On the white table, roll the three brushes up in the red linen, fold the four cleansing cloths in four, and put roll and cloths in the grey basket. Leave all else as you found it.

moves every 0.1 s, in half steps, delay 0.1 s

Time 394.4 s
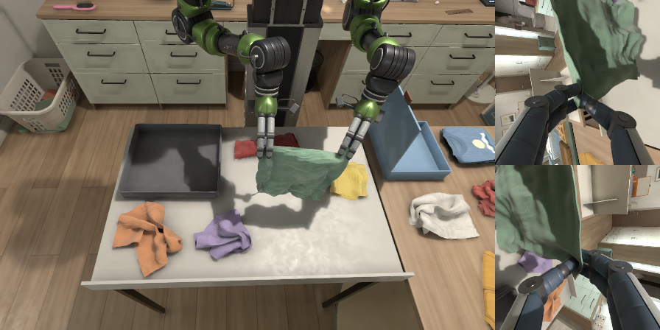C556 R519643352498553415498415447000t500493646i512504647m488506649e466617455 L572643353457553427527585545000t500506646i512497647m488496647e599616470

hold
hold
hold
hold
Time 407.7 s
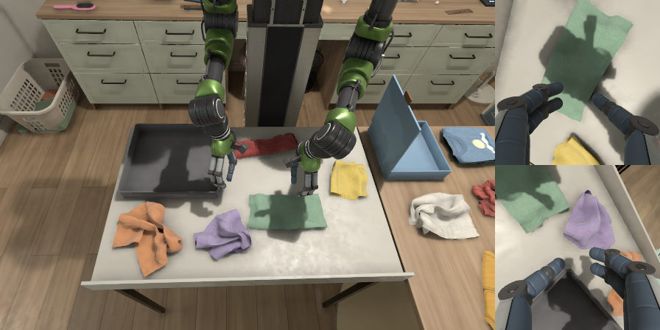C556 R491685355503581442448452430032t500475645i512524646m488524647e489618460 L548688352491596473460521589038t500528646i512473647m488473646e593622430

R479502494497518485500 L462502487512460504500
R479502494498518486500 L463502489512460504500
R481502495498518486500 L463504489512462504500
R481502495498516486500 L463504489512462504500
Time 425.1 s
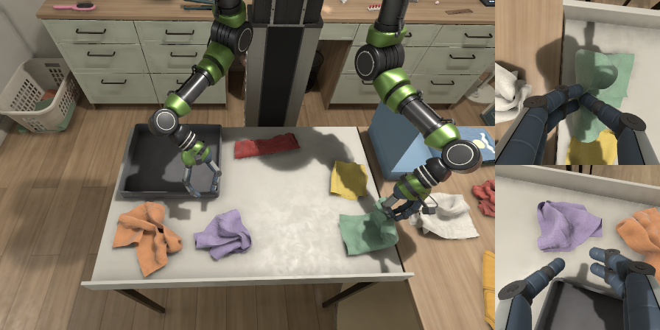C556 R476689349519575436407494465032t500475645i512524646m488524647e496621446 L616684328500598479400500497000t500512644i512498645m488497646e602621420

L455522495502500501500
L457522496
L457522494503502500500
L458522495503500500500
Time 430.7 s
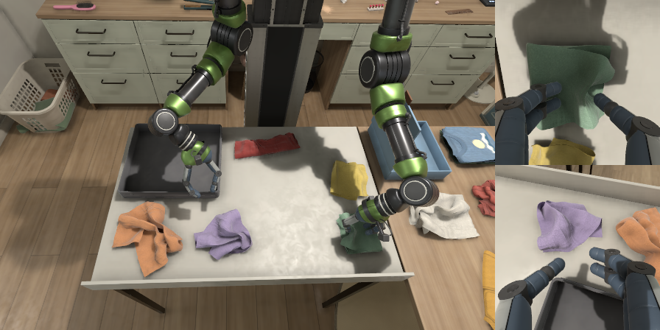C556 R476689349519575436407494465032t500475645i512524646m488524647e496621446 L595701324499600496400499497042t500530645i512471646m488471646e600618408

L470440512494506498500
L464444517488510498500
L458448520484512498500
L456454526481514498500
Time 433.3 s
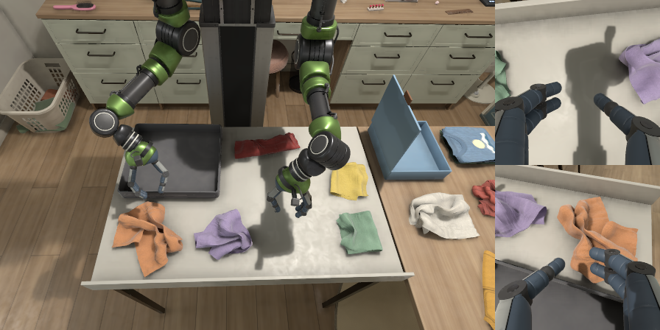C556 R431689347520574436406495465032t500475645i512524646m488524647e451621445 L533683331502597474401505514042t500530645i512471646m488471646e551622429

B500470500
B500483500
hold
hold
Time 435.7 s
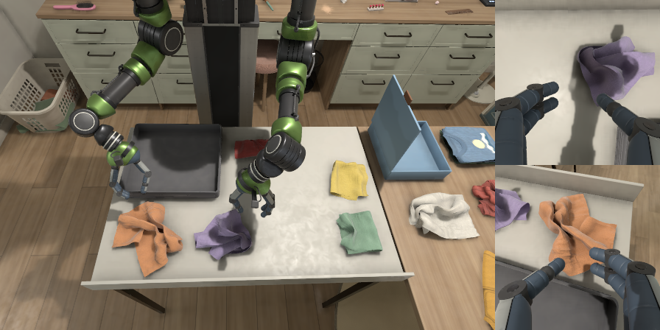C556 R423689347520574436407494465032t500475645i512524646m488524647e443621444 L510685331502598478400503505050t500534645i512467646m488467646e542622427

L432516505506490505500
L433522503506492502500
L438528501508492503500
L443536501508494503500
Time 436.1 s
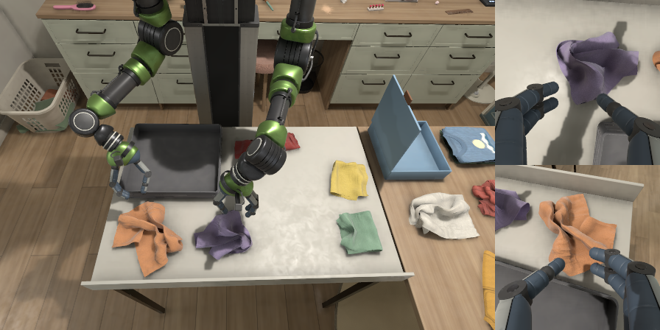C556 R423689347519574436407494465032t500475645i512524646m488524647e443621444 L499689331501598482400501500050t500534645i512467646m488467646e540622424

L452546503509494502500
L465554503
L479562504
L490564503
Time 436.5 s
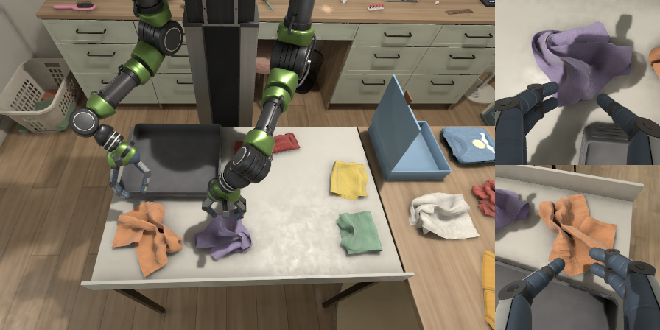C556 R423689347520574436407494465032t500475645i512524646m488524647e443621444 L492696332501599486400501497050t500534645i512467646m488467646e538621420

L498562503
L500552503
L502540501
L502526501
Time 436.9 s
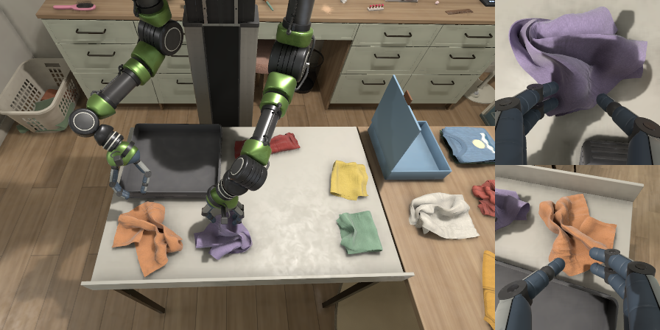C556 R423689347520574436407494465032t500475645i512524646m488524647e443621444 L491706332501599486400500497050t500534645i512467646m488467646e537621417

L502514501
hold
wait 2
Lt500496500i500504500m500504500
Lt500495500
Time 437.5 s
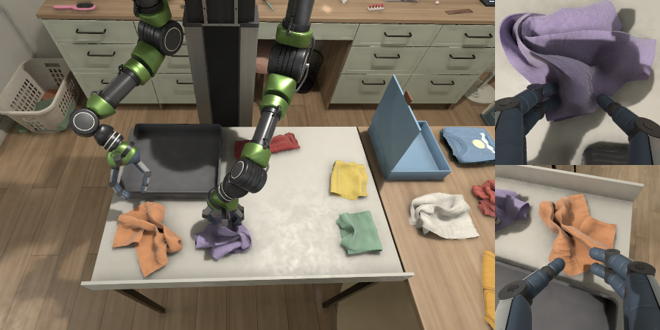C556 R423689347520574436407494465032t500475645i512524646m488524647e443621444 L491708332501599486400500497049t500534645i512468646m488468646e536621415

Lt500495500i500505500m500505500
Lt500495500i500504500m500505500
Lt500495500i500504500
Lt500495500i500504500m500504500
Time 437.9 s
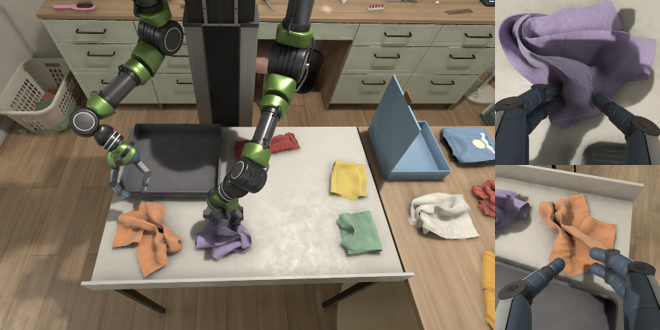C556 R423689347520574436407494465032t500475645i512524646m488524647e443621444 L491708332501599486400500497038t500528645i512472646m488473646e536621415

Lt500495500i500504500m500504500
Lt500495500i500504500m500504500
Lt500495500i500504500m500504500
Lt500495500i500504500m500504500
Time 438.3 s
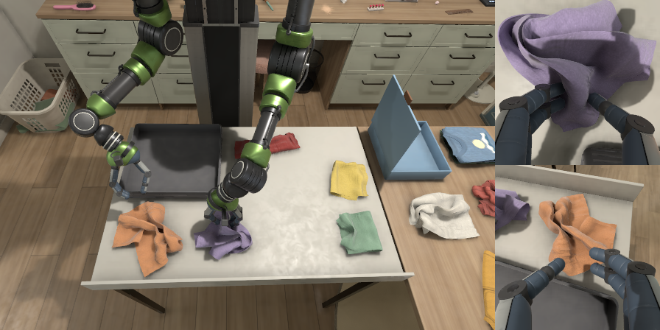C556 R423689347520574436407494465032t500475645i512524646m488524647e443621444 L491708332501599486400500497027t500521645i512477646m488478646e536621415

Lt500495500i500504500m500504500
Lt500495500i500504500m500504500
Lt500495500i500504500m500504500
Lt500495500i500504500m500504500
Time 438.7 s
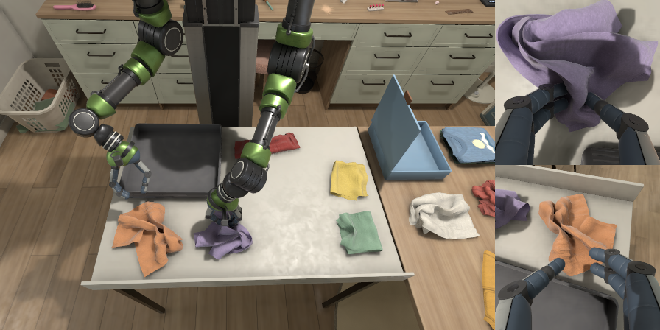C556 R423689347520574436407494465032t500475645i512524646m488524647e443621444 L491708332501599486400500497017t500516646i512482646m488482646e536621415

Lt500495500i500504500m500504500
Lt500495500i500504500m500504500
Lt500495500i500505500m500504500
Lt500495500i500505500m500504500
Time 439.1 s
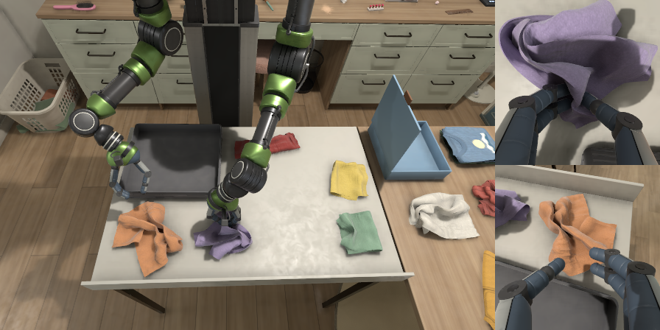C556 R423689347520574436407494465032t500475645i512524646m488524647e443621444 L491708332501599486400500497008t500511646i512485646m488486646e536621415

Lt500495500i500505500m500504500
Lt500495500i500505500m500505500
Lt500494500i500505500m500505500
Li500506500m500505500
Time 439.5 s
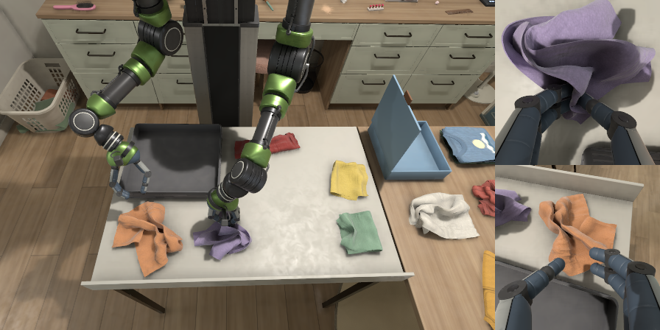C556 R423689347520574436407494465032t500475645i512524646m488524647e443621444 L491708332501599486400500497000t500506646i512490647m488490647e536621415

Li500506499m500506499
Lt500497499i500507499m500507499
Li500508499m500508499
Li500503499m500508499
Lt500493497i500506498m500505498
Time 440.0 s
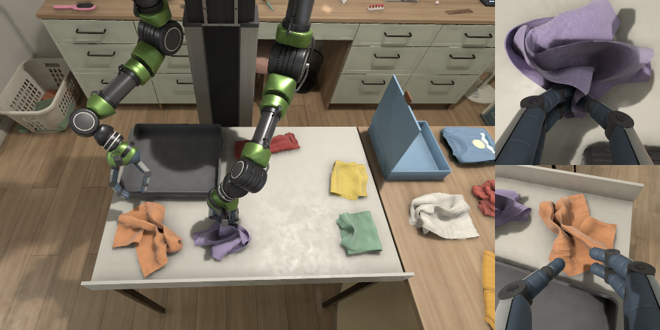C556 R423689347520574436407494465032t500475645i512524646m488524647e443621444 L491708332501599486400500497000t500506648i512493649m488492648e536621415

Lt500487494i500510495m500509495
Lt500481490i500514493m500513493
Lt500480489i500516492m500515492
Lm500515493
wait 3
L502500501
hold
hold
L499502502
hold
hold
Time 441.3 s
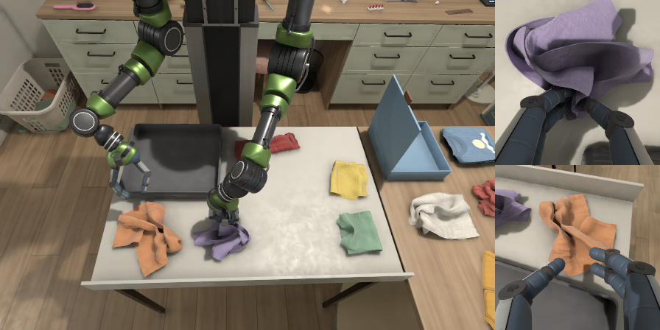C556 R423689347520574436407494465032t500475645i512524646m488524647e443621444 L491708332501599486400500497000t500505647i512493648m488493648e536621415

Lt500481490
hold
L502502501
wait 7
R512496502500498500500 L503488502
R523494500500496500500 L506474502497500500500
R537492501498494499500 L509456502494500501500
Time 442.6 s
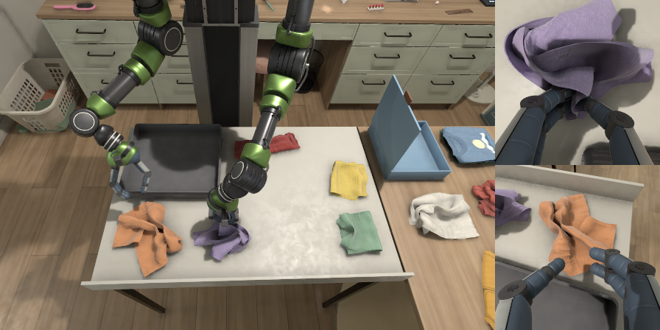C556 R424689347520574436407494465032t500475645i512524646m488524647e443621445 L491708332501599486400500497000t500505647i512493648m488493648e536621416

R547492502497492500500 L512440504492500501500
R556490504496490499500 L515432504490500500500
R559490503496488499500 L519428505490500500500
R559492503495488496500 L520430503487500500500
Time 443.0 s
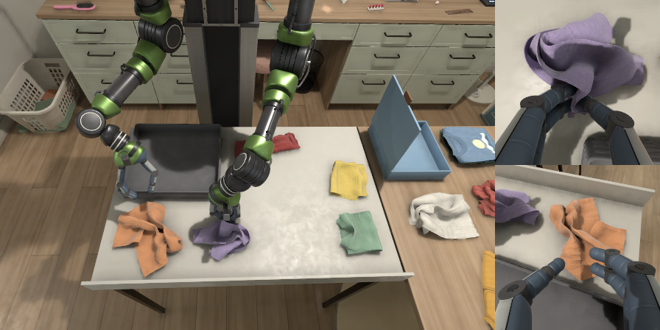C556 R431688347523574436408494460032t500475645i512524646m488524647e442620448 L493699332500598482400500497000t500505647i512493648m488493648e539622422

R557494502495488496500 L523430503487500500500
R557494502495488496500 L524432501486500499500
R557496505495488496500 L527432501484500500500
R559498506495488496500 L529434502483500499500
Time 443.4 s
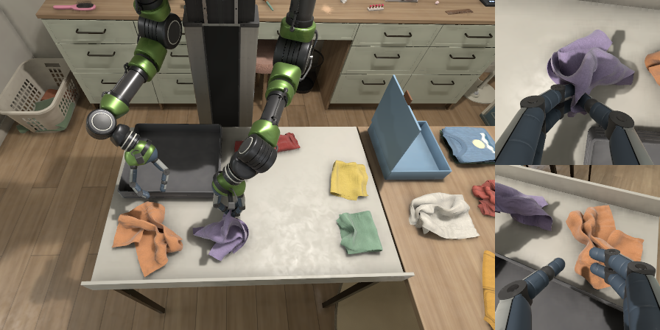C556 R440687347528572436411495455032t500475645i512524646m488524647e441620450 L496689332500597475400500497000t500505647i512493648m488493648e541622427

R558498508494488495500 L532434502483500499500
R558498508495488493500 L533434503483500499500
R557500509493488492500 L534434502480500499500
R557500512493488492500 L533436501480500499500
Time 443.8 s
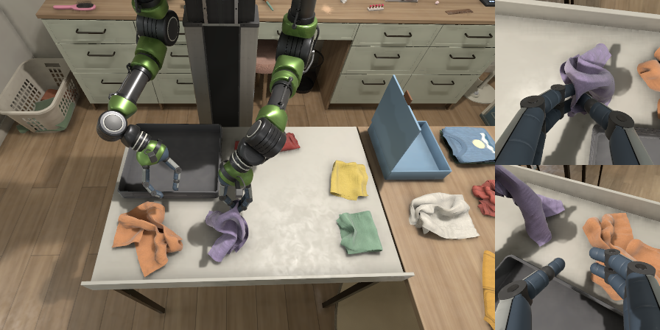C556 R451687348534569436414495449032t500475645i512524646m488524647e439619453 L502677332501594465400500497000t500505647i512493648m488493648e543623435

R557500512493488492500 L533436501481500498500
R557500512493490492500 L531434499483500499500
R557500512492490491500 L532434502483500499500
R556500514492492491500 L530434501483500499500
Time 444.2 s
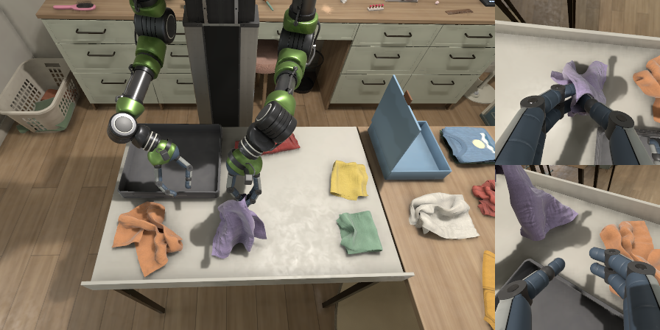C556 R459687349540566436417497444032t500475645i512524646m488524647e437619454 L507667331501590457400500497000t500505647i512493648m488493648e544622440

R556498514492492491500 L530436501483500499500
R553496514492494491500 L530438501483500499500
R548496513493494492500 L527444501484500500500
R538496510496496492500 L522454502487498500500
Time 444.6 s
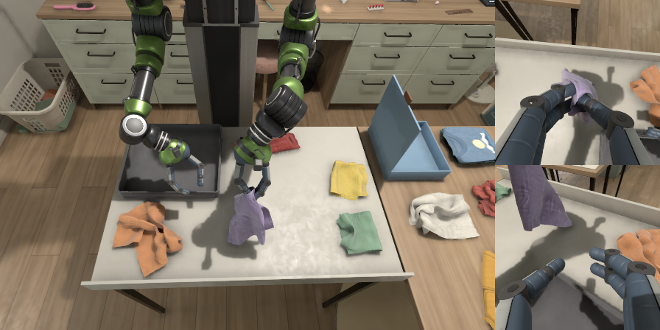C556 R469686351547560435420498441032t500475645i512524646m488524647e434619456 L512656331501585447400500498000t500505647i512493648m488493648e545622445

R528498507497496495500 L514466501490498500500
R518498504
L504490501
hold
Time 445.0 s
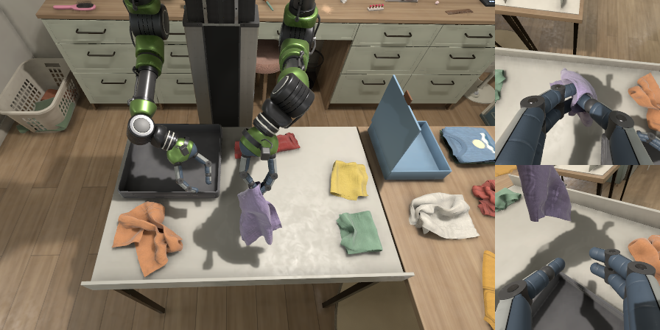C556 R474686352549558435421500439032t500475645i512524646m488524647e433619456 L515650331501582443400499497000t500505647i512493648m488493648e545622447

hold
hold
hold
hold
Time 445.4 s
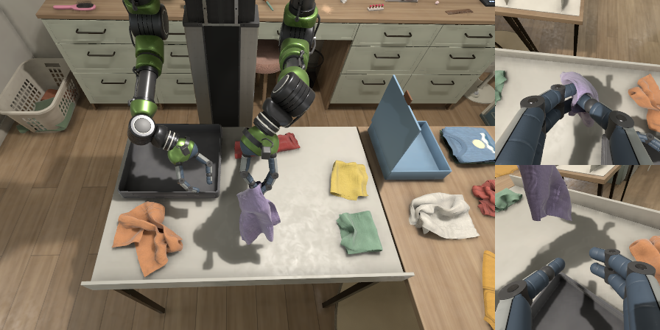C556 R474686352550558435421500439032t500475645i512524646m488524647e433619456 L515650331501582443400500497000t500505647i512493648m488493648e545622447

hold
hold
hold
hold
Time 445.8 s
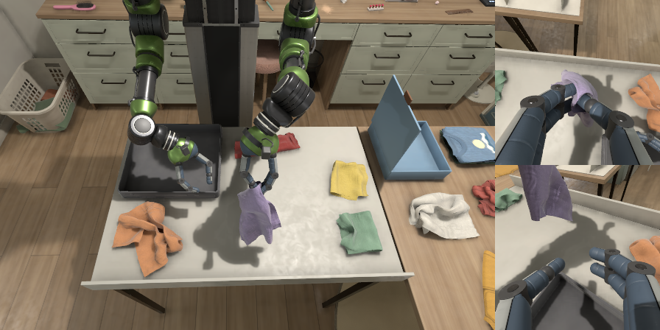C556 R474686352550558435421500439032t500475645i512524646m488524647e433619456 L515650331502582443400500497000t500505647i512493648m488493648e545622447

hold
hold
hold
hold
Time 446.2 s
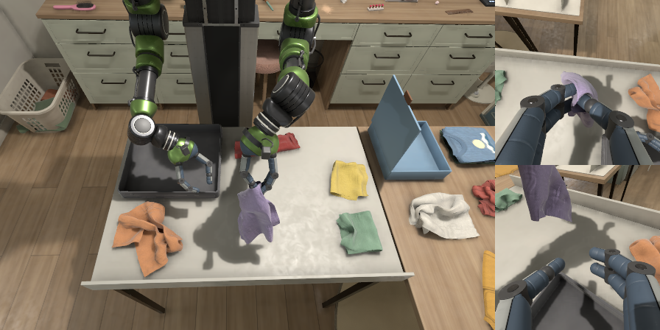C556 R474686352550558435421500439032t500475645i512524646m488524647e433619456 L515650331502582443400500497000t500505647i512493648m488493648e545622447

hold
hold
hold
hold
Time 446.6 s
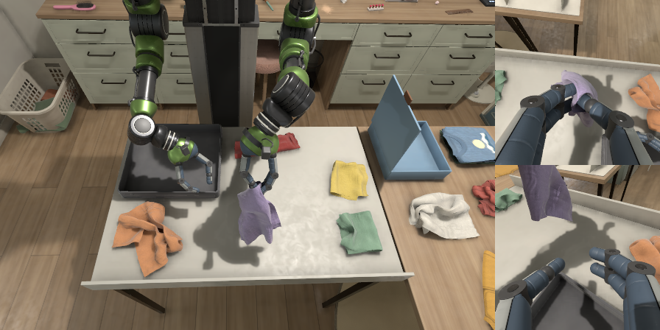C556 R474686352550558435421500439032t500475645i512524646m488524647e433619456 L515650331502582443400500497000t500505647i512493648m488493648e545622447

hold
hold
hold
R509498505498500499500 L500498500502494501500
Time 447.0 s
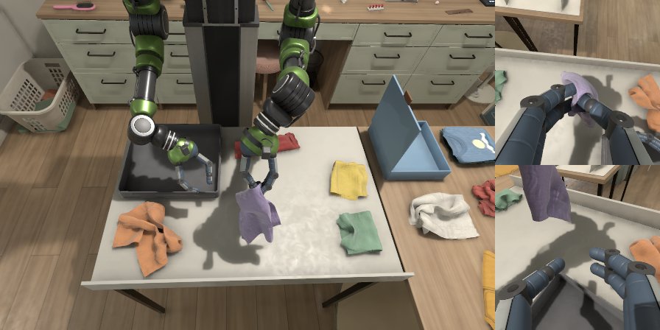C556 R474686352550558435421500439032t500475645i512524646m488524647e433619456 L515650331502582443400500497000t500505647i512493648m488493648e545622447

R517498508498502499500 L498496499503486502500
R531498512498504499500 L497492498505476507500
R538496513498506499500 L496490499507468508500
R547496515498506499500 L494488498508464509500
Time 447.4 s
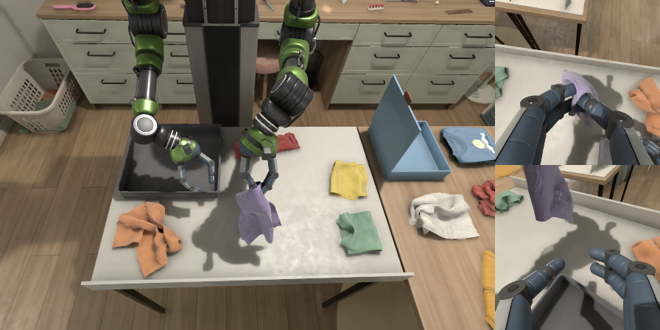C556 R477686353549557434420500440032t500475645i512524646m488524647e430618458 L515650330505583445401498488000t500505647i512493648m488493648e545622446

R549498516500506497500 L494488498508462509500
R550498514500506497500 L495490496507460508500
R548498513500506497500 L495492496507460508500
R550498511498506499500 L495494496507460508500
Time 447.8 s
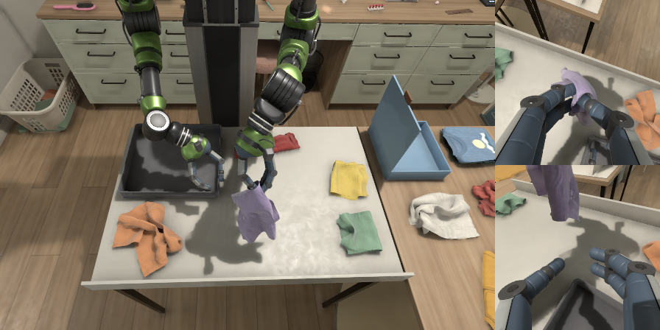C556 R485686355547556432418500443032t500475645i512524646m488524647e425618459 L514648330512586450406494467000t500505647i512493648m488493648e546622444

R551498510498506499500 L495494496507460508500
R551498510498506499500 L497494495506460505500
R551498507498506499500 L497496495506460505500
R551500507498506499500 L497496495505460504500
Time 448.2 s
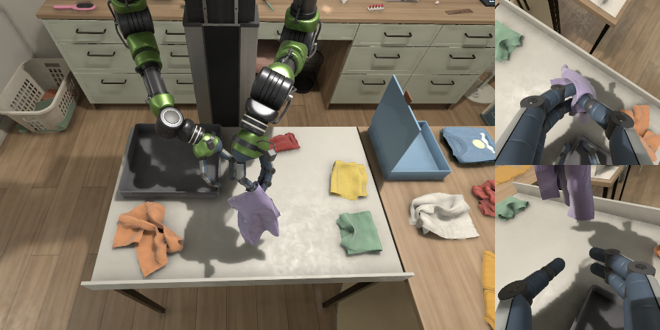C556 R493685356545556430416500446032t500475645i512524646m488524647e419618456 L514648329519588457416492447000t500505647i512493648m488493648e545622440

R551500507 L495498496506458502500
R551500507500506500500 L495496496504458501500
R549500509500506500500 L495496496504458501500
R548500507500506500500 L495498496503462500500
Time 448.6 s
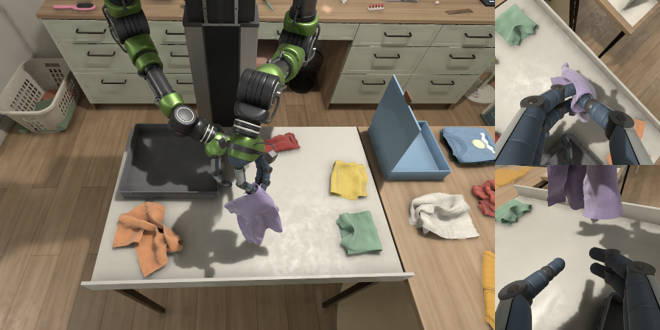C556 R501686357543555428414500449032t500475645i512524646m488524647e416619451 L513647328527590466431493428000t500505647i512493648m488493648e543623435

R545500505500504500500 L497498498503466500500
R535500505500504500500 L497498498503472500500
R526500503 L498498499503478500500
R516500502
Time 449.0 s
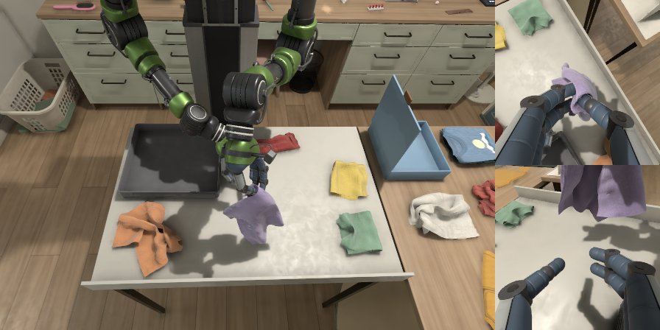C556 R507686358541555427413500451032t500475645i512524646m488524647e416619447 L513647327532590472444495417000t500505647i512493648m488493648e542623431

hold
hold
hold
hold
R500498503
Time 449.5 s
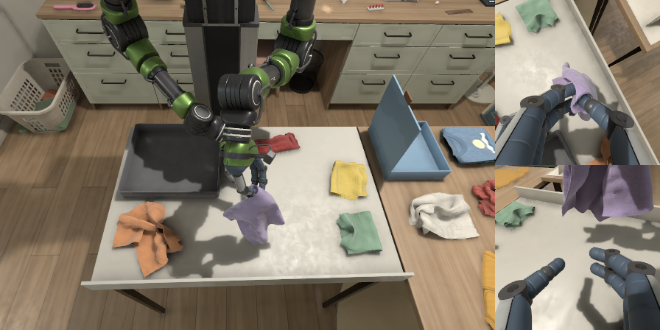C556 R509686358540555427412500452032t500475645i512524646m488524647e416620446 L513647327534591475449495414000t500505647i512493648m488493648e541622430

hold
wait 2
R507498501500502497500
R516496500498504496500
R528492494496506492500
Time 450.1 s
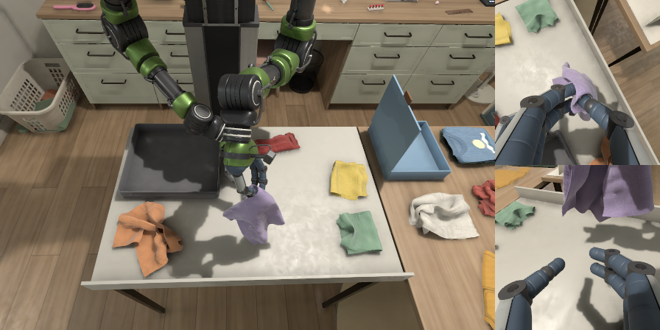C556 R510686358540555427412501452032t500475645i512524646m488524647e416620445 L513647327534591475449495414000t500505647i512493648m488493648e541622430

R536490490495508491500
R540490485496508489500
R541490484496508489500
R541492481495508491500
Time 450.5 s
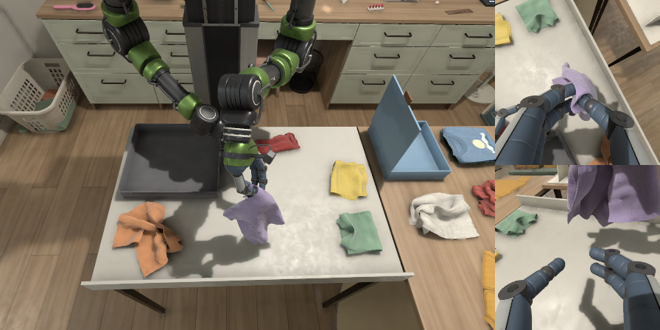C556 R515684356540551424410504456032t500475645i512524646m488524647e419621441 L513647327534591475449495414000t500505647i512493648m488493648e541622430

R539492477495506491500
R537494473
R535492469498502496500
R531494468
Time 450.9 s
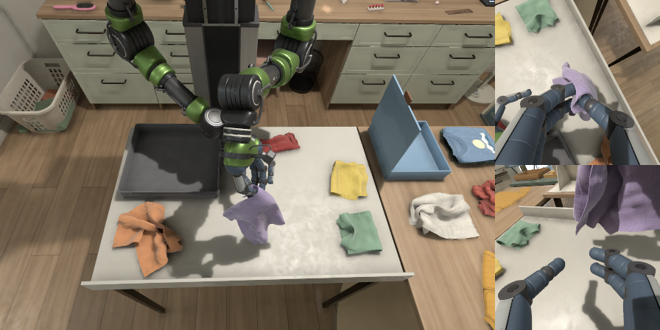C556 R522683351540548422409508459032t500475645i512524646m488524647e424622437 L513647327534591475449495414000t500505647i512493648m488493648e541622430

R527496466
R520498462
R515498458
R509498456
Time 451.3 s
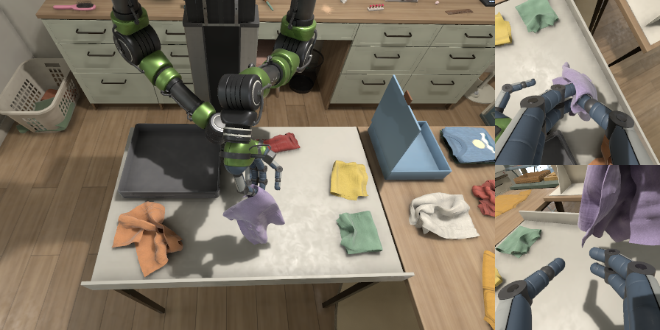C556 R526683345540547421409508459032t500475645i512524646m488524647e429622433 L513647327534591475449495414000t500505647i512493648m488493648e541622430

R505498455
R501498457
R500500462
R501500470
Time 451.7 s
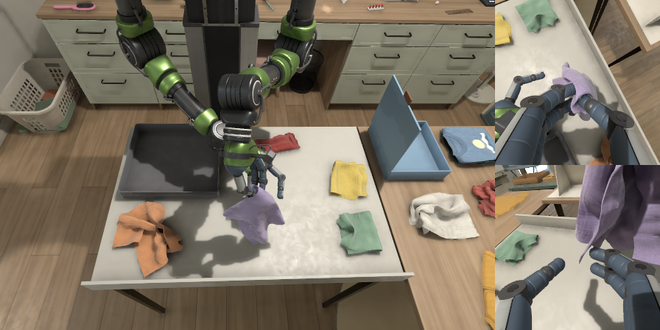C556 R527683338540547421409508459032t500475645i512524646m488524647e433623429 L513647327534591475449495414000t500505647i512493648m488493648e541622430

R501500480
R500498487
R499498494
hold
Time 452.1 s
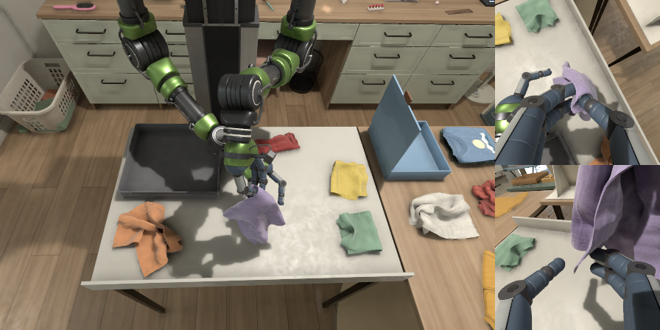C556 R527683334540547421409508459032t500475645i512524646m488524647e434623428 L513647327534591475449495414000t500505647i512493648m488493648e541622430

hold
Rt500504500i500496500m500496500
Rt500505500i500495500m500495500
Rt500505500
Rt500505500i500495500m500495500
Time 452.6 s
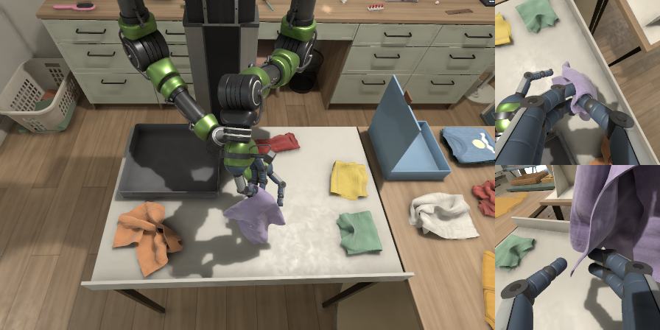C556 R527683334540547421409508459025t500478645i512520646m488521647e434623428 L513647327534591475449495414000t500505647i512493648m488493648e541622430

Rt500505500i500495500m500495500
Rt500505500m500495500
Rt500505500i500495500m500495500
Rt500505500i500495500m500495500
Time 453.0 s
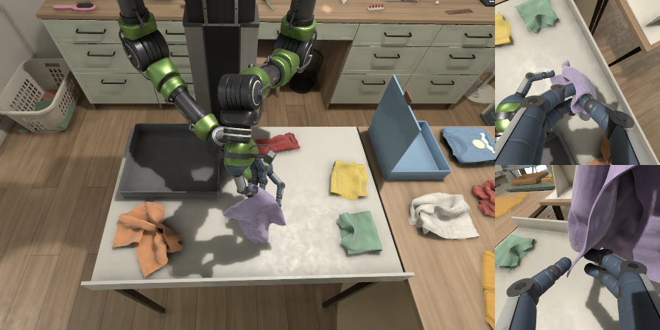C556 R527683334540547421409508459013t500485645i512515646m488515647e434623428 L513647327534591475449495414000t500505647i512493648m488493648e541622430

Rt500505500i500495500m500495500
Rt500505500i500495500m500495500
Rt500505500i500495500m500495500
Rt500505500i500495500m500495500
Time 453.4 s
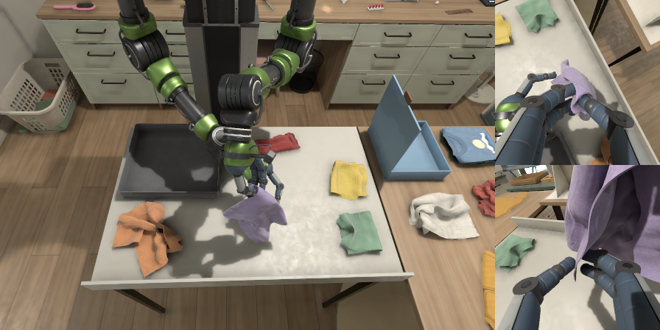C556 R527683334540547421409508459003t500490645i512510647m488510647e434623428 L513647327534591475449495414000t500505647i512493648m488493648e541622430

Rt500505500i500495500m500495500
Rt500505500i500495500m500495500
Rt500506500i500494500m500494500
Rt500502499i500493499m500493499
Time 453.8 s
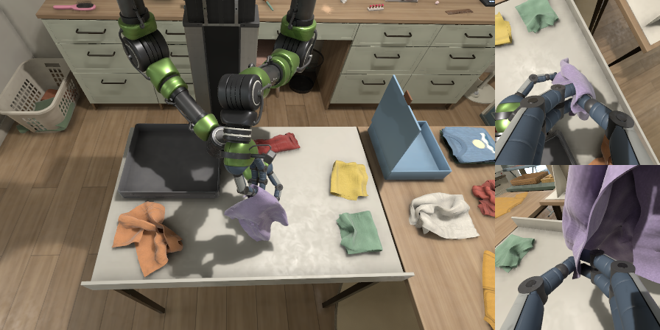C556 R527683334540547421409508459000t500493647i512507648m488507648e434623428 L513647327534591475449495414000t500505647i512493648m488493648e541622430

Rt500509496i500492497m500492497
Rt500516492i500487494m500488494
Rt500521489i500485492m500485492
R499498502t500520490
R497498500
hold
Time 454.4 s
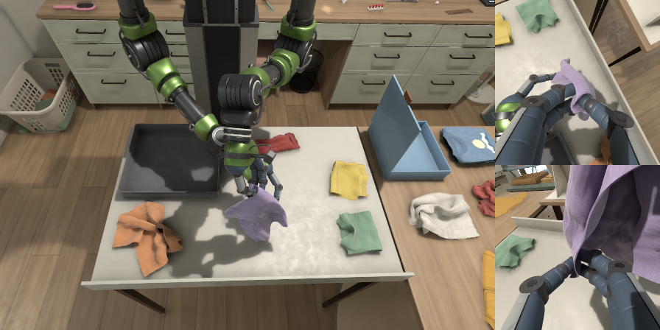C556 R527683334540547421409508459000t500494646i512505648m488504647e434623428 L513647327534591475449495414000t500505647i512493648m488493648e541622430

R497500500
R497500500
hold
R497498500
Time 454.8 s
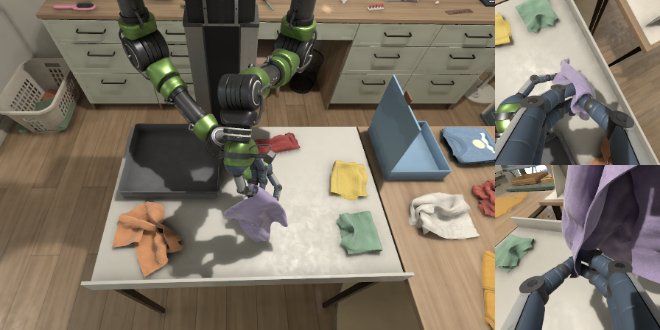C556 R527683334540547421409508459000t500494646i512505648m488504647e434623428 L513647327534591475449495414000t500505647i512493648m488493648e541622430

hold
hold
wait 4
R490498503498498503500 L505498504500506500500
R480498502497496508500 L509498505502516501500
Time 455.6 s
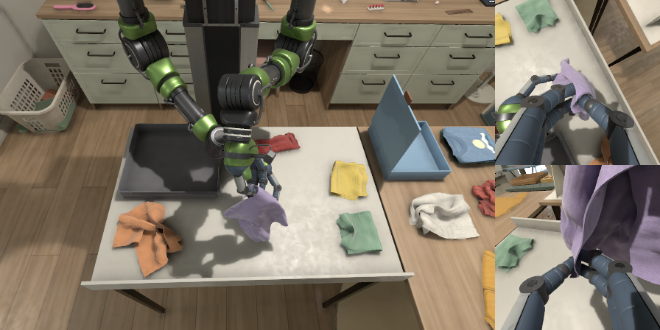C556 R526683334540547421409508459000t500494646i512505648m488504647e434623428 L513647327534591475448495415000t500505647i512493648m488493648e541622430

R466498504493492515500 L516498505500526503500
R456496504492490519500 L521498506502534504500
R449496503490486523500 L522498507499540504500
R446494503489486527500 L522498507499542504500
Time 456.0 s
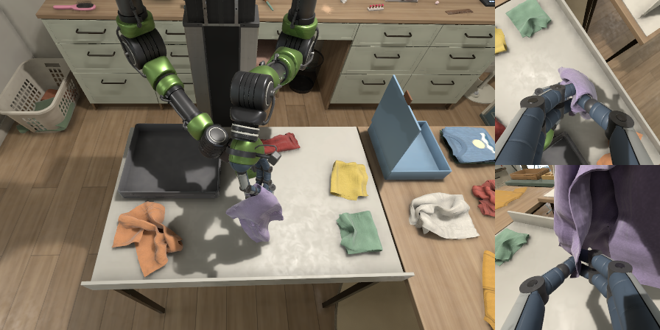C556 R521682334540548422411499455000t500494646i512505648m488504647e432623430 L515647328529591471437495423000t500505647i512493648m488493648e542623433

R445494502489484530500 L522498507498542503500
R443492504488482531500 L522498507498542503500
R445490502488482534500 L521498506496540502500
R446488503488482534500 L519500505494538501500
